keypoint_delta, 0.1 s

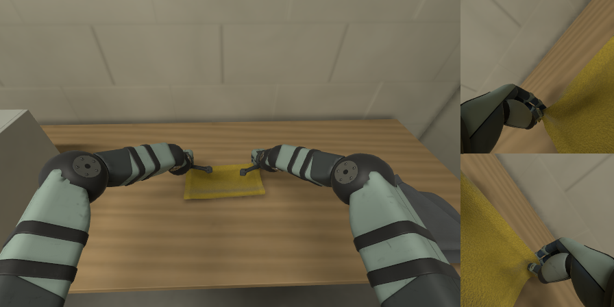R 96 609 570, -1 99 16, -13 -16 98, 0, tips 14 38 102, 17 50 105, 1 48 105, -11 42 102. L -149 601 559, -2 98 18, 12 18 -98, 0, tips 10 -42 100, 19 -46 105, 1 -47 106, -11 -40 103. Base. Head 0 43. Camera 662, 0 69 73, 100 0 0

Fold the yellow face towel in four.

R500512509499500499499500499t504529482i499477489m502489494r500500500 L499510508500500501500500501t508475483i497520489m503513493 B500500500
